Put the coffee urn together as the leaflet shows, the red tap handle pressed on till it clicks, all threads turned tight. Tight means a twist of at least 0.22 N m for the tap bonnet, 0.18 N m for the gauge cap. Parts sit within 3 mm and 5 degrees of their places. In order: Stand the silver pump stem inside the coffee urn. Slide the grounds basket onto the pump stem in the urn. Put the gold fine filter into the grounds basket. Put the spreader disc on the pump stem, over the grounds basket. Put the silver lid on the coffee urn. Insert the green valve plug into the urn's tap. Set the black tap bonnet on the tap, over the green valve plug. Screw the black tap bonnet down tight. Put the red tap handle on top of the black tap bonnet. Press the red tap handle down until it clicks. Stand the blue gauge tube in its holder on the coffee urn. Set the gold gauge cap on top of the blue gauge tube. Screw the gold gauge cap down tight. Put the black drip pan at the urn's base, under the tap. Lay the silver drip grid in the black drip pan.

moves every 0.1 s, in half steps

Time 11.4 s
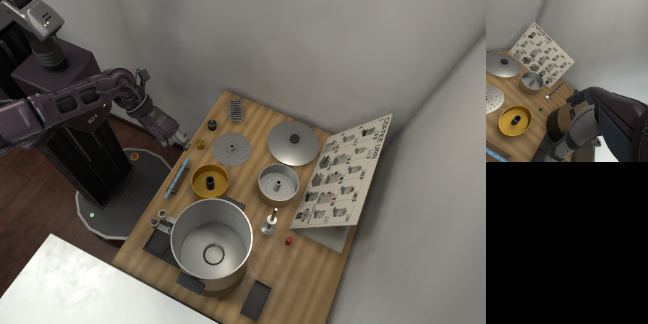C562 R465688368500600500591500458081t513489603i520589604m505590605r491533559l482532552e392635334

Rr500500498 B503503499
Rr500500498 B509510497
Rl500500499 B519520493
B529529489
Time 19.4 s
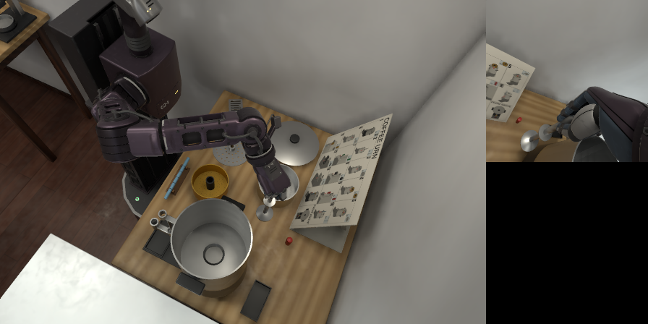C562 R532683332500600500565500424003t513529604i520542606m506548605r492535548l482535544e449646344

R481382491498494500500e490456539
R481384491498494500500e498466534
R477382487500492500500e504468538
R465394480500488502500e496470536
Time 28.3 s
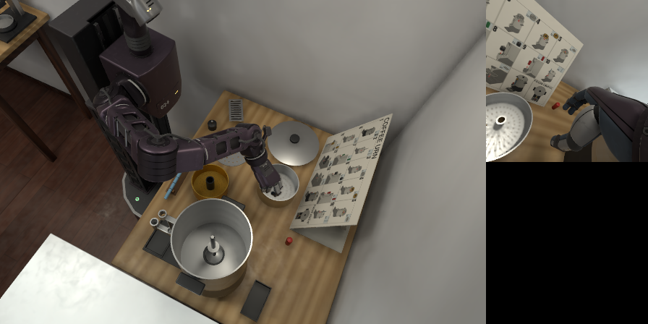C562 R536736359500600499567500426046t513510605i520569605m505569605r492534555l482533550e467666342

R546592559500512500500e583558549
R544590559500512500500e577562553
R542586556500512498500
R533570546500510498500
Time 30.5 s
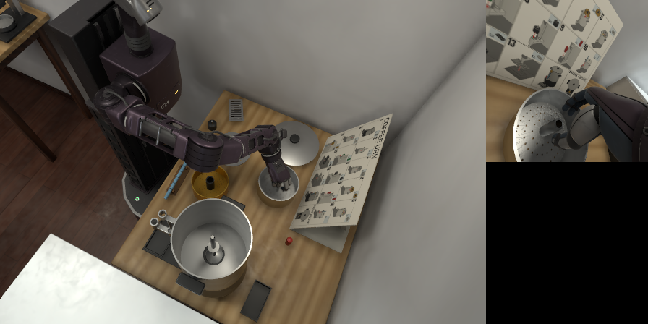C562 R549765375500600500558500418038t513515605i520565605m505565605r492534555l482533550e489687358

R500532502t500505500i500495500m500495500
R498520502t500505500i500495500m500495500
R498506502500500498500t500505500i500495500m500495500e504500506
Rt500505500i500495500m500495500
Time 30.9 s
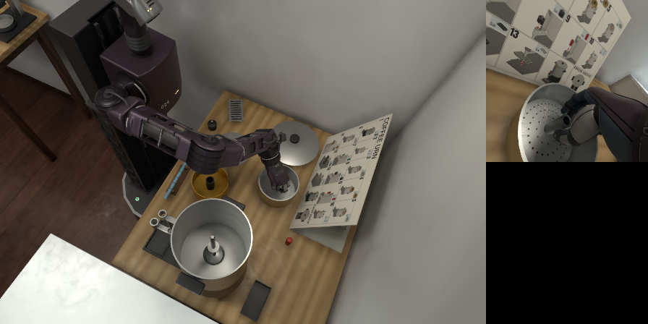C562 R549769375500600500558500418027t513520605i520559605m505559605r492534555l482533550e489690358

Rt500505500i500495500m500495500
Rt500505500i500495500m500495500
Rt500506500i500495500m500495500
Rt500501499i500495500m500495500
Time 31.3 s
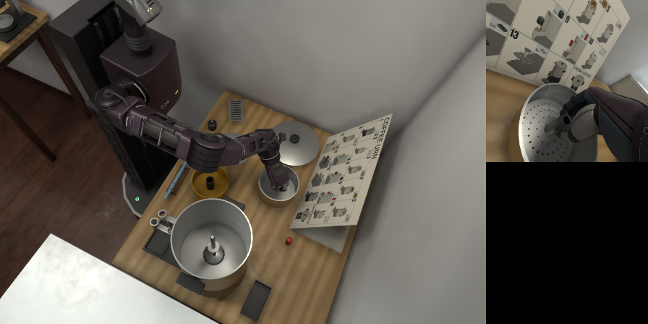C562 R549769375500600500558500418016t513525605i520553606m505554605r492534555l482533550e489689359

Rm501500500
Rt500509498i499497499m500497499l500500499
Rt501517495i499495498m500495497r500500498l500500498
Rt502519494i499494497m500493497
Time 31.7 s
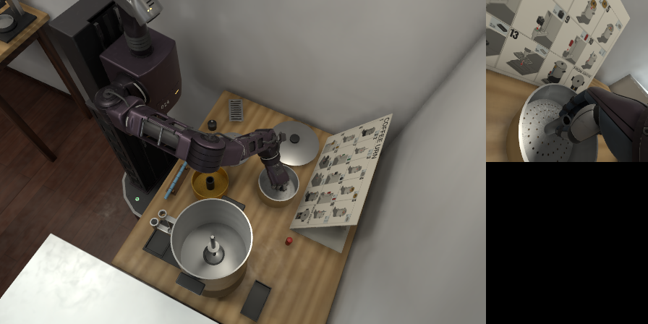C562 R549769375500600500558500418014t513526605i520552606m505553605r492534555l482533550e489689359

R498488502t501514496i499494498m500494497r500500497l501500498
R498468500l501500498
R494438492500496500500m499493497r500500498
R483410483500492500500r500500498l500500498
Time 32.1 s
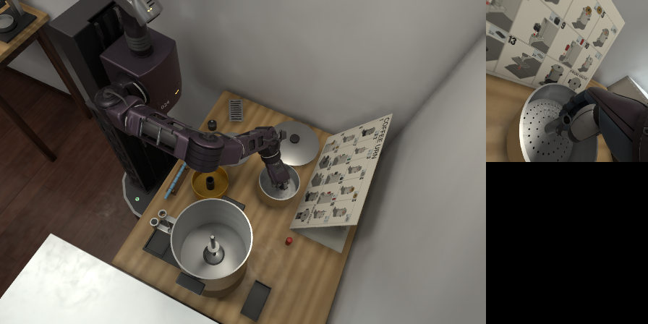C562 R548763374500600500558500419013t513527605i520552605m505553605r492534552l483533547e488685357

R474396474500488500500t501516495i498492498m500492497r500500498l500500498e453424461
R470388468500484500500t502517494i498491497m500491496r500500498e443418459
R470386466500484500500t502518494r499500498l500500498e435424460
R468386464500484502500e430432462
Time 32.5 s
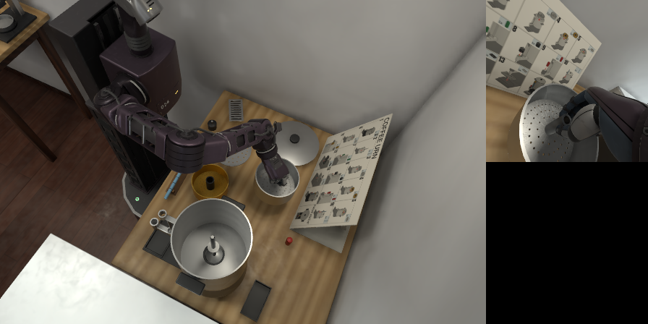C562 R543742368501600500566499425012t513528605i520552605m505553605r492534549l482533545e477670348

R468390464500484502500r500501499e428440466
R468388464500482500500e424446469
R470388468500482500500e426454475
R470388468498484500500r500501499l500501499e429460478
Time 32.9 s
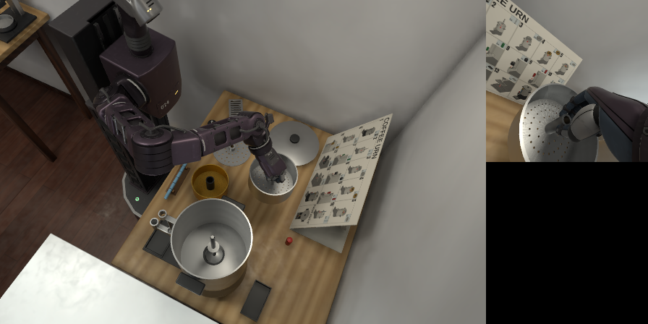C562 R537720360501600500575500433012t513528605i520552605m505553605r492534548l482533544e462659342

R470388466498484500500e431466482
R468388464500482500500e433468486
R466390462500482502500e432464494
R463392458500480500500r499501499l500501500e436468496
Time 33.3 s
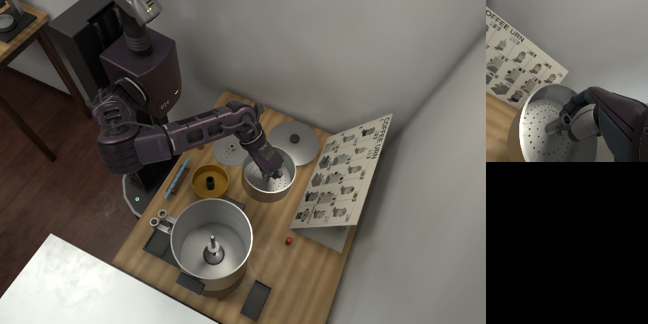C562 R530697352500600500582500443012t513528605i520552605m505553605r492535547l482534543e448652339

R457404453500478500500e435486488
R448416439500472500500e431506478
R437442426498466502500e424514475
R429466414498460500500e422530469
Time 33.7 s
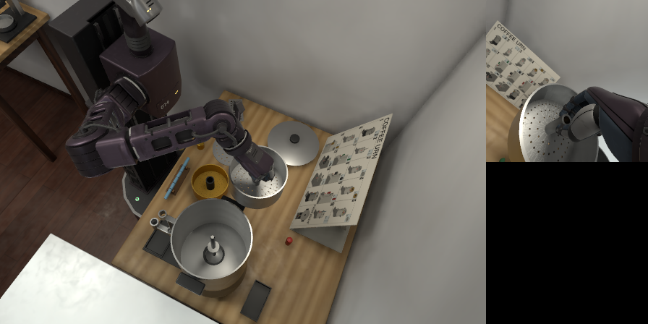C562 R520681340500600500591500459012t513528605i520552605m505553605r491536547l482535543e434651335

R424488411498458500500e426546463
R424502411500458500500e438554466
R426510410500458500500
R429520414498460500500
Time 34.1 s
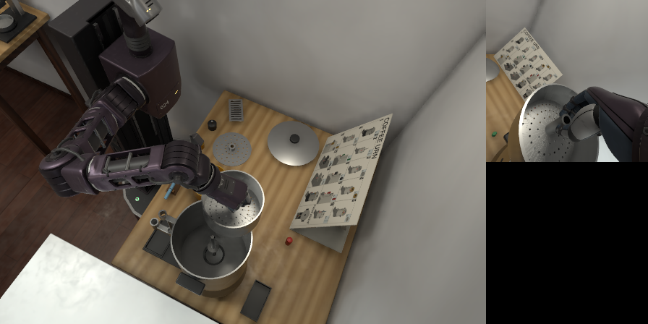C562 R505680321501600501599499487012t513528605i520552605m505553605r491536547l482535543e420661328

R437526426498466502500e465538486
R452528445498474502500e476522494
R472520468498482500500e486512497
R487510485498490500500
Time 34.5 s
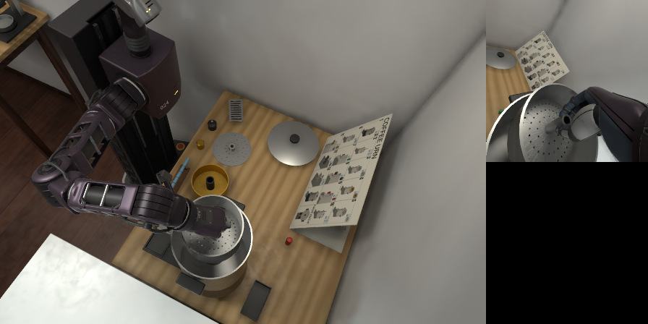C562 R496685309501600501600499505012t513528605i520552605m505553605r491536547l482535543e415667326

R494502496
R498500502t501517494
hold
hold
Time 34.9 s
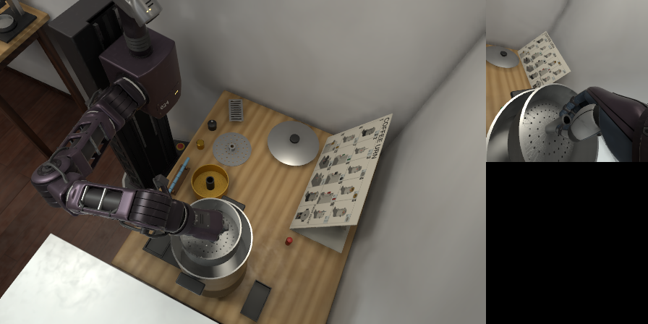C562 R494686307501600500600499508012t513528605i520552605m505553605r491536547l482535543e415668326

hold
hold
R502498504
hold
hold
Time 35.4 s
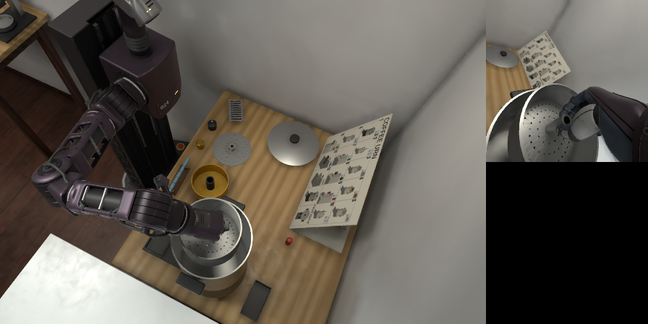C562 R495686307500600500600500508012t513528605i520552605m505553605r491536547l482535543e415668326

hold
hold
R502500502502500500500
R504502500
R504504500
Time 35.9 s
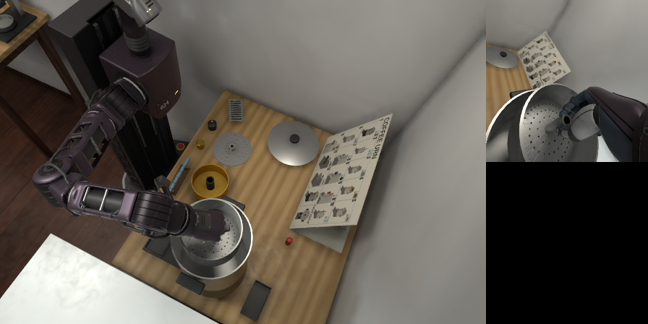C562 R495687307500600501600499508012t513528605i520552605m505553605r491536547l482535543e415668326

R502506502
R500506504
R500506504
R500506504
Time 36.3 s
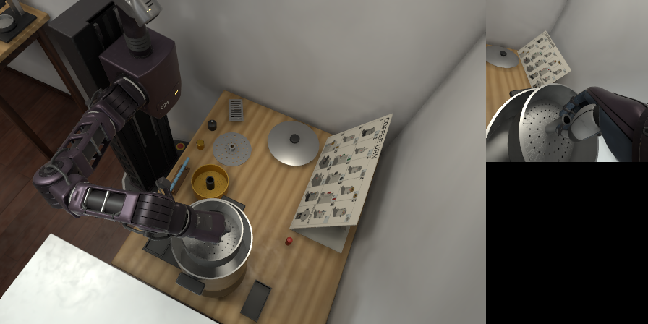C562 R496688307500600501600499508012t513528605i520552605m505553605r491536547l482535543e415668326

R500506502
hold
hold
hold
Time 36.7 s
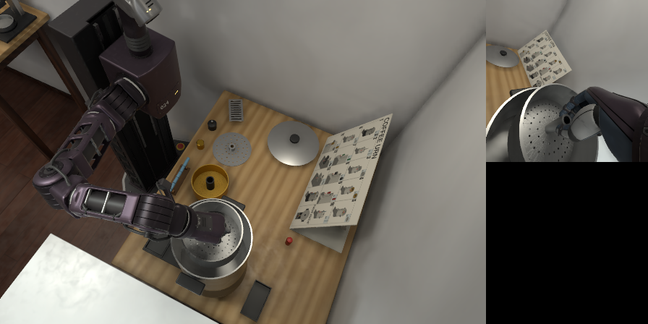C562 R496689307500600501600499508012t513528605i520552605m505553605r491536547l482535543e415669325

R498518504
R500540504
R500564502
R500572502502498500500
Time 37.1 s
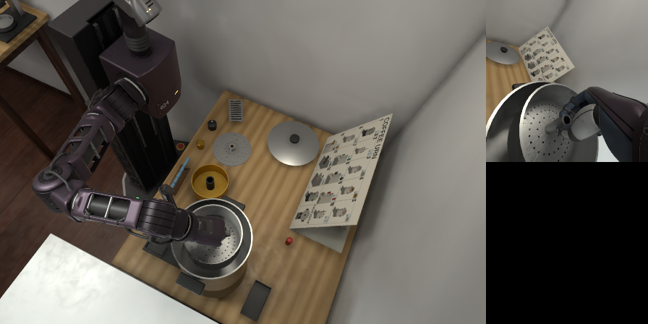C562 R496699307500600501600500508012t513528605i520552605m505553605r491536547l482535543e413672325

R498574502
R500568504500500500500e488524495
R500548504e490512499
R500528504
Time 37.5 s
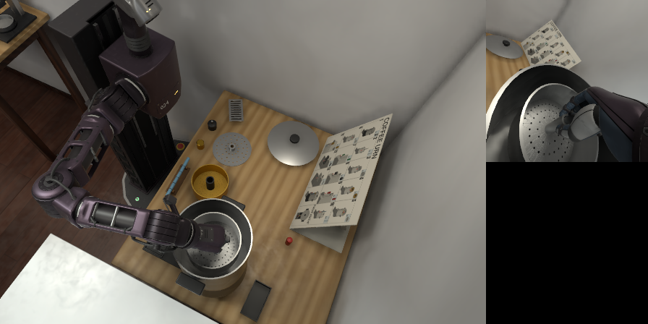C562 R496711307500600502600500508012t513528605i520552605m505553605r491536547l482535543e411677323

hold
R498502502
hold
hold
hold
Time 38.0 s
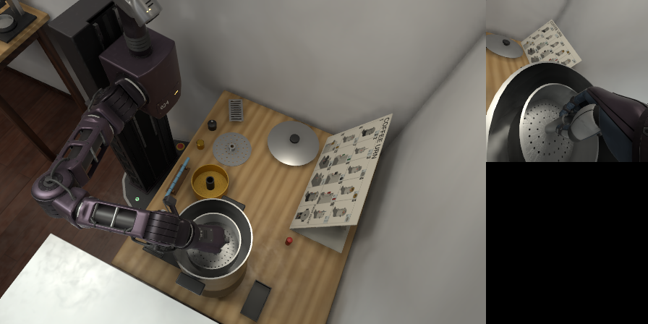C562 R495712307500600501600499508012t513528605i520552605m505553605r491536547l482535543e410678323

Rt500509497i500496498m500495498
Rt500501500i500499500m500499500
Rt500498500i500502500m500502500
R500494504t500496500i499504500m500504500
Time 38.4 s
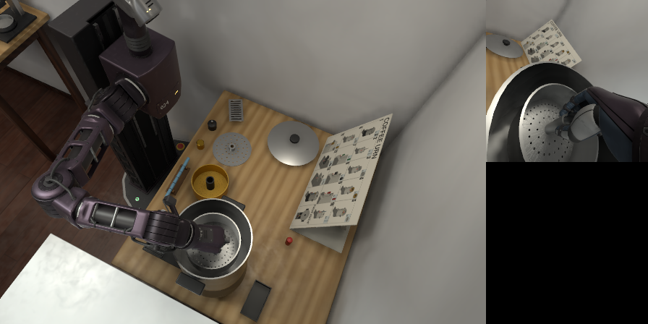C562 R495712307500600501600500508015t513526605i520553606m505554605r491536547l482535543e410678323

R500478504t500489500i500510500m500511500r500500501l500500501
R500456504t500478499i500521500m500521500r501497503l500500503
R500428504t500482500i500517500m500515500r500498505l500499503
R499410514500496500500t500490499r500499503l501498505
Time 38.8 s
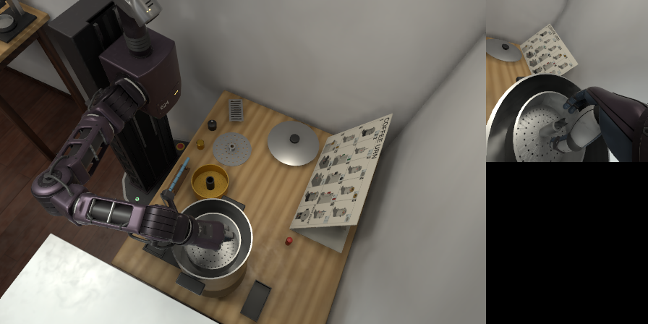C562 R495701307501600501600499508054t513506605i520573606m505573605r492534551l481534546e411675324

R497422548500484500500r500500502l501498503
R493446585498472500500r500500502l501499502e492480506
R491474609498466500500l500500502e484490505
R489492617500462500500r500500502e486498503
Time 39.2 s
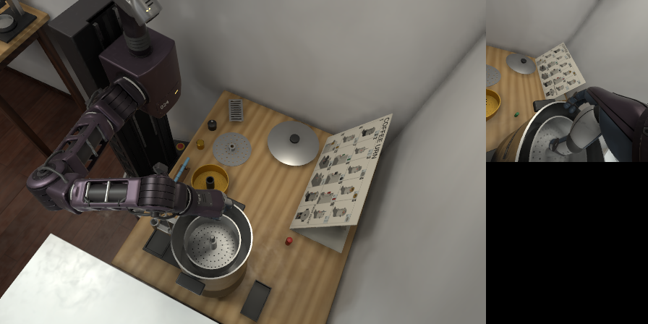C562 R494692324501600500596499527056t513505604i520574605m505573605r492534553l482533549e411671325

R489512615500462500500r500500502l500500501e488506501
R489530609500464500500e490510499
R492558595502470500500r500500501e490518497
R493584577502476502500r500500501
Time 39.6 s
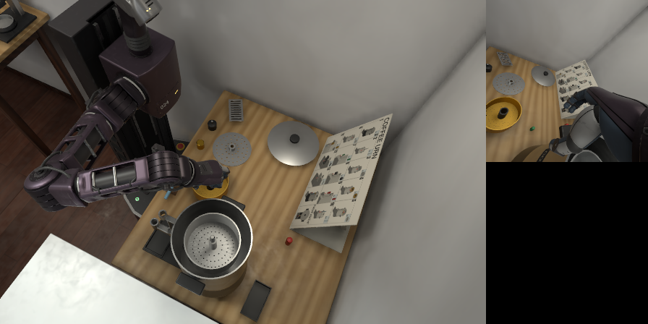C562 R492700344500600500588500548056t513505604i520574605m505573605r492533555l482533550e409672325

R494600563502480502500
R496604556500480500500
R496604556500482500500
R496602556500482500500
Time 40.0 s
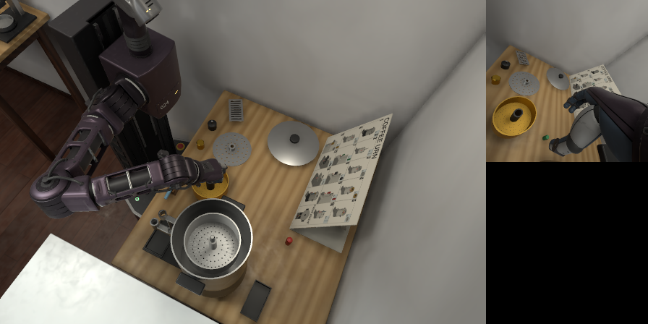C562 R490721355500600500580500559056t513505604i520574605m505573605r492533555l482533550e409679323

R496606556500482500500e518518493
R495604554500482498500
R495602554500484498500
R495602554502484500500
